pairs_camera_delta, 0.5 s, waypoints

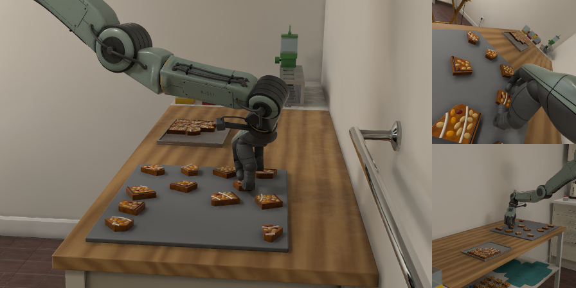R 64 94 1537, -2 96 27, -15 -27 95, 24, tips 22 26 129, 22 86 131, 8 52 90, -13 48 80. Base. Camera 513, 1 -96 -26

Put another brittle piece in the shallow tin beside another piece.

position x=+0 y=+1 z=-1 rotation rx=-0.1 ry=-0.3 rz=-0.6 grip=-8 thumb thumb_x=+0 thumb_y=+5 thumb_z=+0 index index_x=+1 index_y=-5 index_z=+0 middle middle_x=+0 middle_y=+1 middle_z=+0 ring ring_x=+0 ring_y=+0 ring_z=+0 | base forward=+0 left=+0 turn_left=+0.1
